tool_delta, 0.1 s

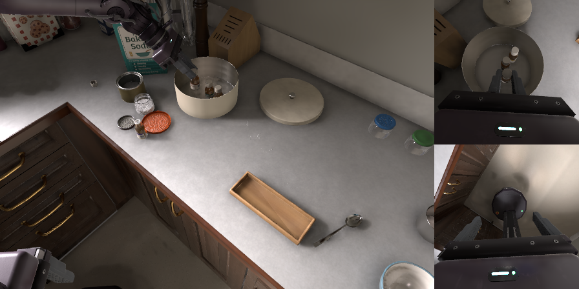R -192 373 19, 0 100 0, 6 0 -100, 110. L -83 539 679, 63 77 -8, -11 -1 -99, 20. Camera 645, -1 80 60, 100 1 0

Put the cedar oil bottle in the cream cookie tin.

R500500500500500500500 L481499522500500500480
